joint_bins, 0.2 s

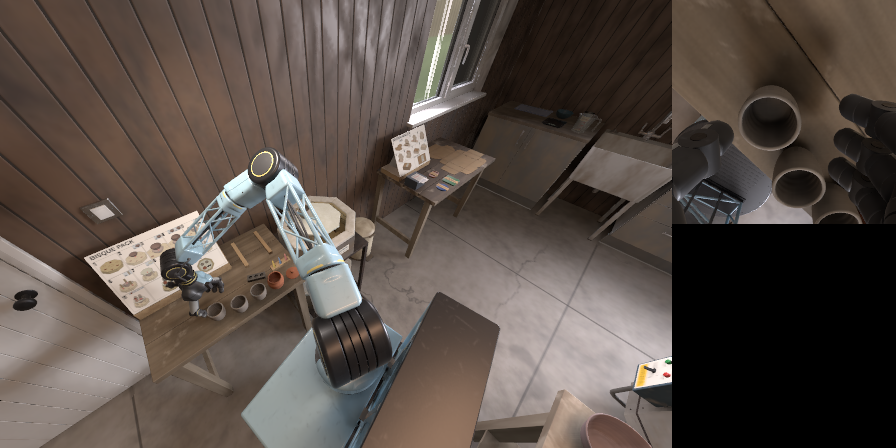R joints 30 72 58 107 100 -55 -57, 680 133 118, 1 0 -100, 58 -81 1, 84, tips 0 -54 176, 30 52 178, 0 53 178, -30 52 178. Torso joints 678. Base. Head -52 46. Camera -10 141 1031, 42 -55 -72, -79 -61 0

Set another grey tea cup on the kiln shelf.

124 129 128 127 128 126 127 141 128 128 128 128 128 128 128 128 128 128 128 128 128 128 128 128 128 128
